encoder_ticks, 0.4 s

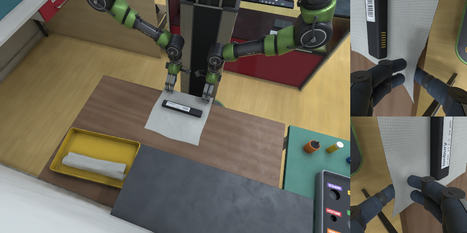R joints -92 -32 93 1 -62 94, 161 -111 21, 63 -3 -78, 78 -3 63, 14, tips 0 -23 145, 12 7 147, -12 9 147. L joints -89 -29 92 1 -63 86, 169 80 23, 63 -3 -77, -77 4 -63, 6, tips 0 12 146, 12 -11 147, -12 -12 147. Torso joints 833. Base. Camera 763 120 902, -45 -16 -88, -29 96 -2
1003,1684,3111,2064,1346,3115,14,0,-23,145,12,7,147,-12,9,147,1032,1714,3098,2057,1329,3029,6,0,12,146,12,-11,147,-12,-12,147,833,0,0,2048

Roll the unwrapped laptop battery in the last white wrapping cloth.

1000,1684,3112,2064,1345,3118,7,0,-23,145,12,1,147,-12,1,147,1032,1715,3099,2057,1329,3029,0,0,4,146,12,-3,147,-12,-3,147,833,0,0,2048
